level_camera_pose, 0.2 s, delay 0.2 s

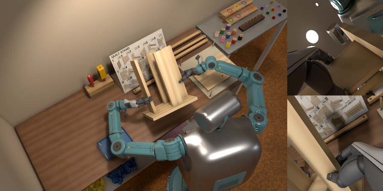R 196 1366 908, -73 18 -66, -33 75 57, 11, tips 15 34 123, 21 60 125, 4 60 125. L -6 1368 787, 87 1 50, -34 75 58, 84, tips 17 2 124, 22 -97 126, 4 -96 126. Base. Camera 2397, -2 86 51, 100 2 0
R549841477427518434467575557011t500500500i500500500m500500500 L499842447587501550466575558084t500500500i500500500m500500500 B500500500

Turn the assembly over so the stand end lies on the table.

R554844475426523437455552573000t505537481i499471485m502484492 L504845443585501553454551573069t500449493i499528501m499515499
